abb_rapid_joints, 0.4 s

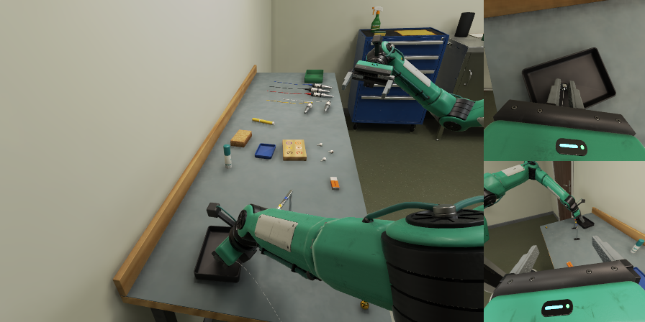R joints 59 21 -33 88 -67 83 -54, 601 -12 300, -25 92 -30, 95 29 11, 110. L joints -53 109 22 97 -116 29 54, 615 580 23, 57 11 -81, 19 -98 1, 16. Torso joints 620. Camera 194 848 608, 65 -55 -53, -67 -74 -5
T_ROB_R: MoveAbsJ [59.1,21.0,-33.1,88.3,-66.9,82.5,-54.1], vmax, fine, tool0;
T_ROB_R: g_MoveTo 110.0;
T_ROB_L: MoveAbsJ [-53.3,108.5,22.2,97.5,-116.2,28.6,54.5], vmax, fine, tool0;
T_ROB_L: g_MoveTo 16.2;
Set_torso [620.3];

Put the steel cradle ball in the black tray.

T_ROB_L: MoveAbsJ [-53.1,108.5,22.1,97.5,-115.9,28.7,54.2], vmax, fine, tool0;
T_ROB_L: g_MoveTo 45.6;
